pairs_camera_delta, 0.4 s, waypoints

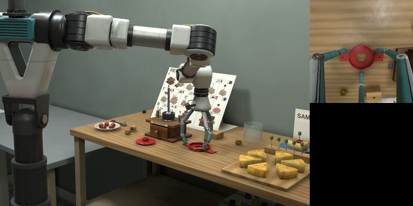R 187 168 1766, -1 98 22, -24 -21 95, 104, tips 0 -60 200, 50 29 200, -50 29 200. Base. Camera 566, 1 -98 -21

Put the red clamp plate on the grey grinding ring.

position x=+0 y=+11 z=+3 rotation rx=+0.1 ry=-0.1 rz=+0.2 grip=+7 thumb thumb_x=+0 thumb_y=-3 thumb_z=+0 index index_x=+4 index_y=+2 index_z=+0 middle middle_x=-4 middle_y=+3 middle_z=+0 | base forward=+0 left=+0 turn_left=+0.0
